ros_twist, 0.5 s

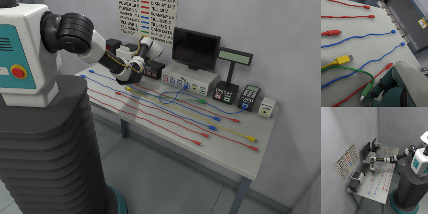R 523 -308 31, 10 -1 -99, 9 100 0, 0, tips 14 39 124, 18 49 125, 6 44 71, -10 41 64, -21 40 57. Base. Camera -674 -466 695, 81 1 -59, 3 -100 3

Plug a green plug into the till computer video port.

twist: {linear: {x: 0.013, y: -0.001, z: 0.037}, angular: {x: -0.07, y: -0.10, z: -0.25}}
gripper: {position: 0.019}
thumb: {thumb_x: 0.000, thumb_y: -0.040, thumb_z: 0.001}
index: {index_x: -0.007, index_y: 0.046, index_z: 0.005}
middle: {middle_x: 0.000, middle_y: 0.000, middle_z: 0.009}
ring: {ring_x: 0.000, ring_y: 0.000, ring_z: 0.004}
little: {little_x: -0.001, little_y: 0.000, little_z: 0.005}
cmd_vel: {linear: {x: 0.000, y: 0.000}, angular: {z: 0.000}}
